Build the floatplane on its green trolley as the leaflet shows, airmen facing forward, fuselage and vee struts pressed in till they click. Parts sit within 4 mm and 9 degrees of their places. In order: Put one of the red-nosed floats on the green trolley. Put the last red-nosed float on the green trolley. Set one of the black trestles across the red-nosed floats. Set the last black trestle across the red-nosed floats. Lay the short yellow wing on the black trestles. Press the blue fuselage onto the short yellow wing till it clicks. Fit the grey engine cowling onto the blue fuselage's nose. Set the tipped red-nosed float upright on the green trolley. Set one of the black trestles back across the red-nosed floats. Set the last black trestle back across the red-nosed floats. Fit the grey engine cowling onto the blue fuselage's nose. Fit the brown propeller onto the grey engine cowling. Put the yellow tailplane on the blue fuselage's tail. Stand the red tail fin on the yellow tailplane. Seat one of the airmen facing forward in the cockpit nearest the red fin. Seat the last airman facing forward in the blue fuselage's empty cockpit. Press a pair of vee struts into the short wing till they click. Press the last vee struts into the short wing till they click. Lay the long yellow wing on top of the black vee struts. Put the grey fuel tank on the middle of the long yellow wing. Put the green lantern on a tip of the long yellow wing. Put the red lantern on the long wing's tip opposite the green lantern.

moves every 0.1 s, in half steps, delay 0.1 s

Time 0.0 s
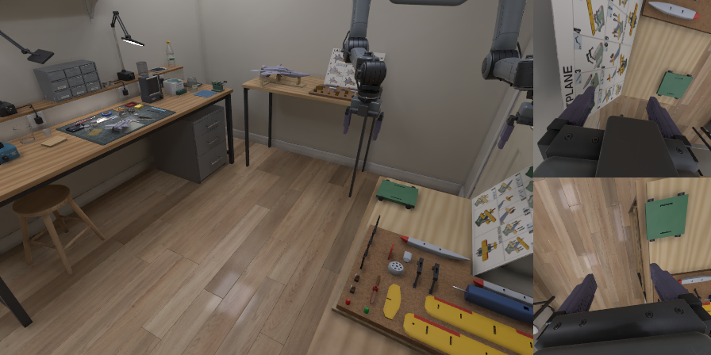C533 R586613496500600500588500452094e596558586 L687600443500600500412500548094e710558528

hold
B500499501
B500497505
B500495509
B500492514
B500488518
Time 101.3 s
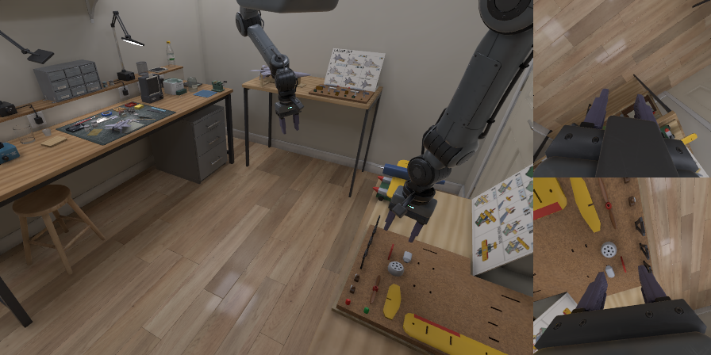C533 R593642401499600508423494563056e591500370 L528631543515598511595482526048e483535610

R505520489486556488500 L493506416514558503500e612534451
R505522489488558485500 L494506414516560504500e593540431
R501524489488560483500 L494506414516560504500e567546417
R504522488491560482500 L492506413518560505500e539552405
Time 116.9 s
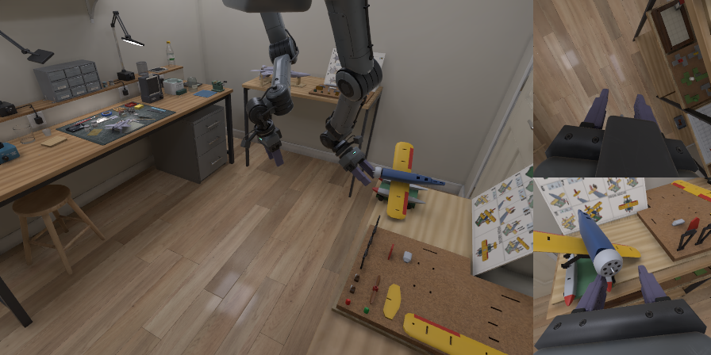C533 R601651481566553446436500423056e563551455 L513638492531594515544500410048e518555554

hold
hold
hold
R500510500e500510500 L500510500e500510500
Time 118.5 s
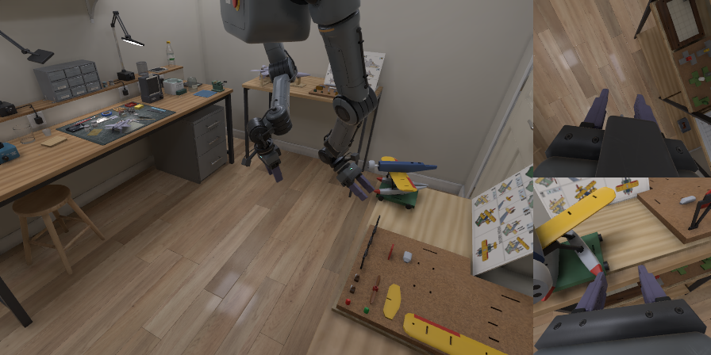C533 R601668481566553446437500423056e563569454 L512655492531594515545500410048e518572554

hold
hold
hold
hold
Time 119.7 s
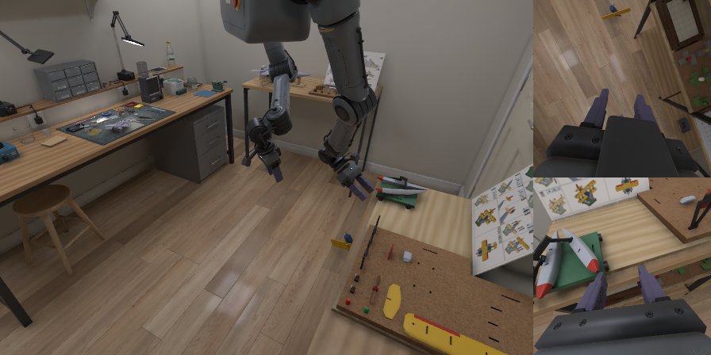C533 R601668481566553446436500423056e563569455 L513655492531594516545500410048e518572554

hold
hold
hold
hold
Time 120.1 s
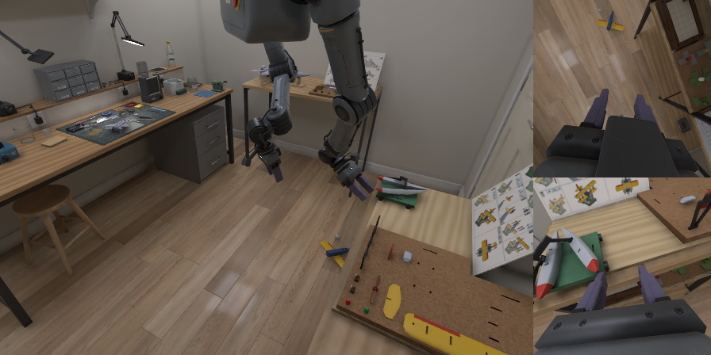C533 R601668481566553446436500423056e563569455 L513655492531594516545500410048e518572554

hold
hold
hold
hold
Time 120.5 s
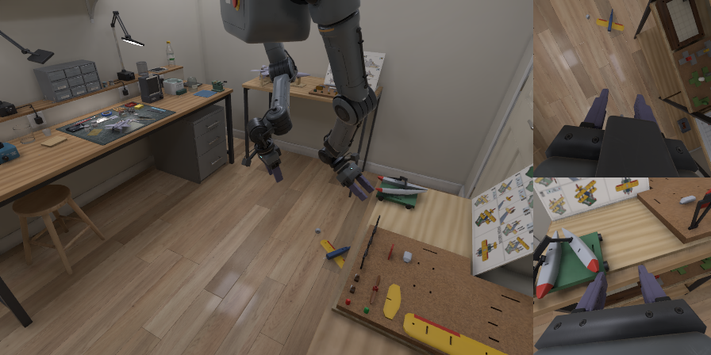C533 R601668481566553446436500423056e563569455 L513655492531594516545500410048e518572554

hold
hold
hold
hold
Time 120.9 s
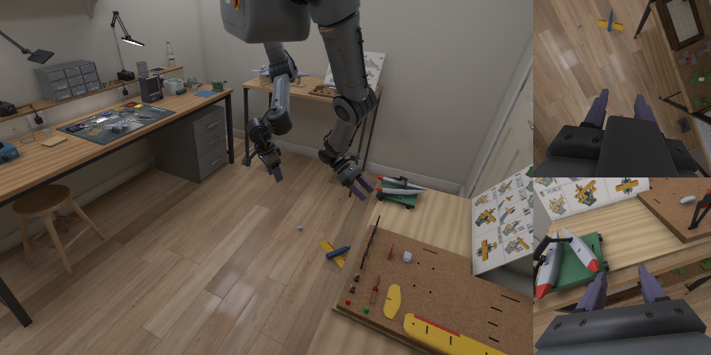C533 R601668481566553446436500423056e563569455 L513655492531594516545500410048e518572554

hold
hold
hold
hold
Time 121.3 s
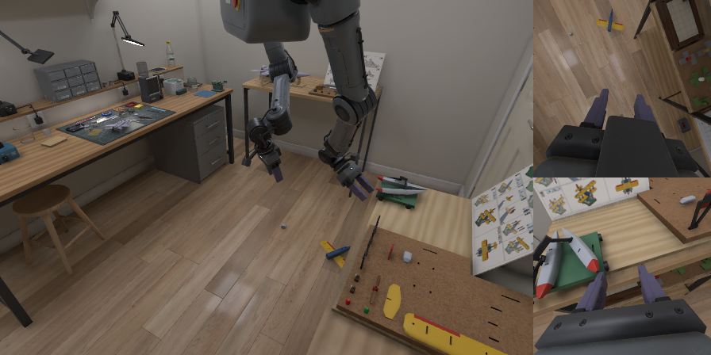C533 R601668481566553446436500423056e563569455 L513655492531594516545500410048e518572554

hold
hold
R487490509
R470480514
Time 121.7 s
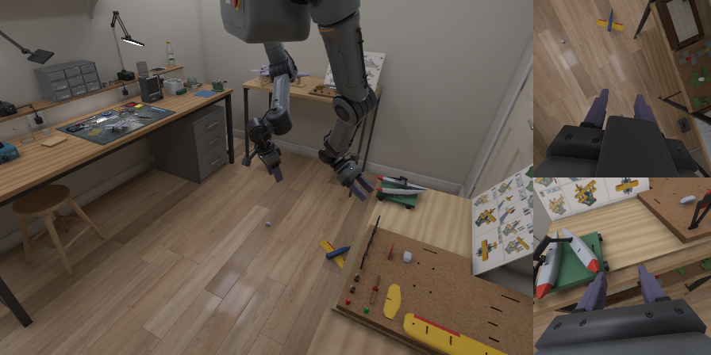C533 R601668481566553446436500423056e563569455 L513655492531594516545500410048e518572554

R460470509507502499500
R460464495514504498472
R470464462525506495500
R478466433537510494500
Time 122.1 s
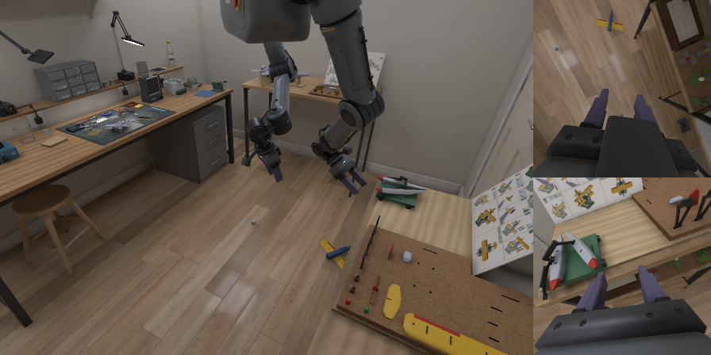C533 R592661482565556449435507424056e566569447 L513655492531594515545500410048e518572554

R487468411545514496500
R490470405548516498500
R489474402549518500500
R488476404547520504500
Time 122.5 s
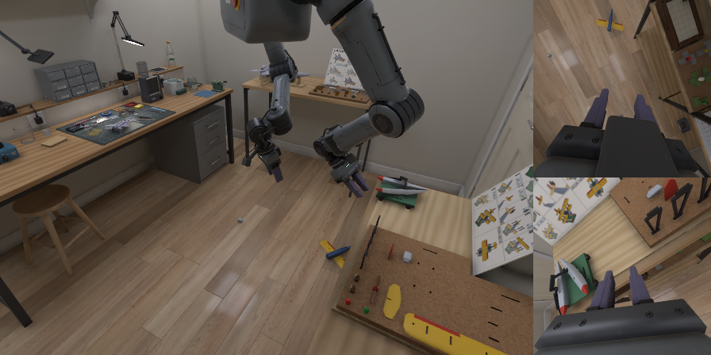C533 R589654463562570465428533439028e577562419 L513655492531594515544500410048e518572554

R488476404546520506500
R487478406546522506500
R487484411541522507500e548412459
R486488417538520510500e519434454
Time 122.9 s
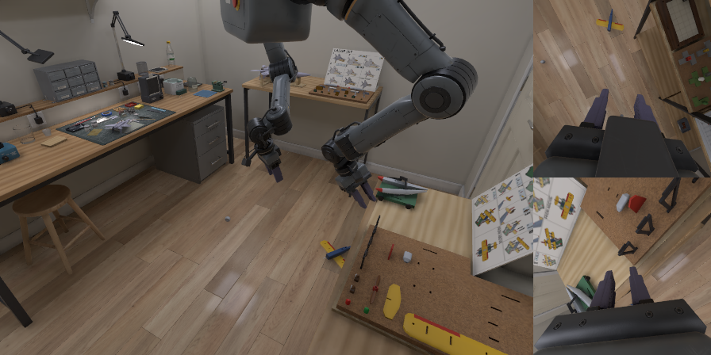C533 R586649442555582483419548466028e589542400 L513655492531594515544500410048e518572554

R485490414538522510500e473450412
R485488405541524512500e432448378
R487490402543526513500e412434373
R489492402545526514500e408426389
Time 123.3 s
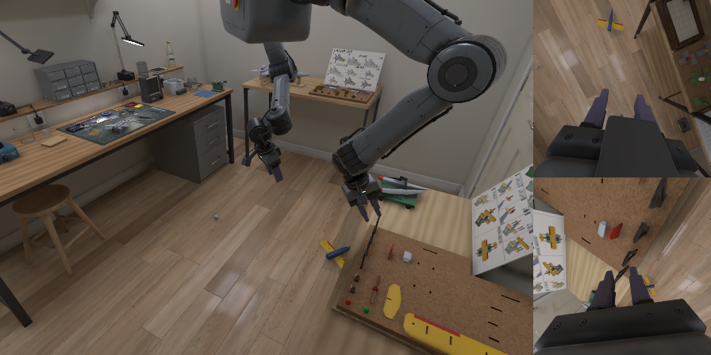C533 R583646420545589502411545501028e580524374 L512655492531594515544500410048e518572554

R487496402543526517500e415428415
R484500398541526521500e430434438
R484506398540528523500e450452461
R484514402538528526500e468476479
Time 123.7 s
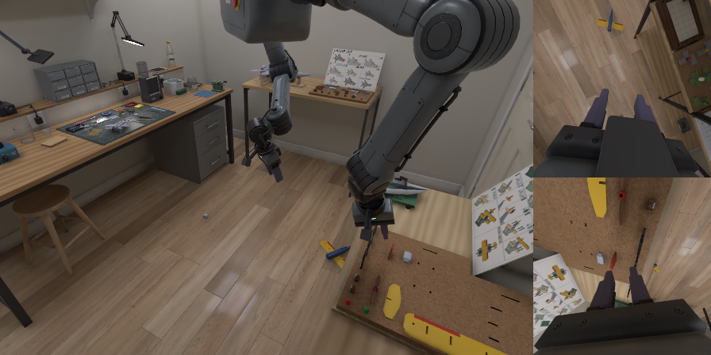C533 R580646400536591521409530528028e567513362 L513655492531594515545500410048e518572554

R486532412534524526500e490508497
R488554427529520523500e508546515
R489564450520514517500
R493560474511508510500
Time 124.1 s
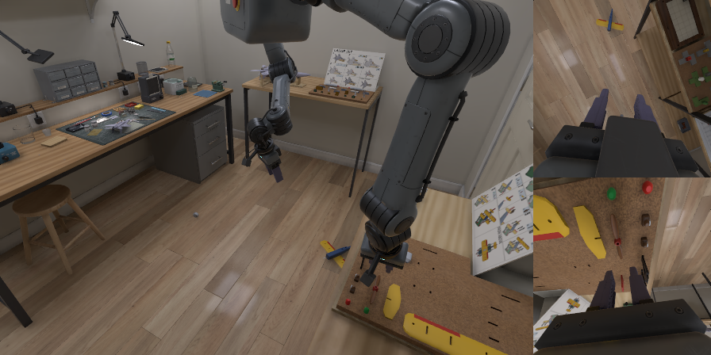C533 R577656381524589538413502549028e564519362 L513655492531594515545500410048e518573554

R498548490
R500530496
R499514497
hold
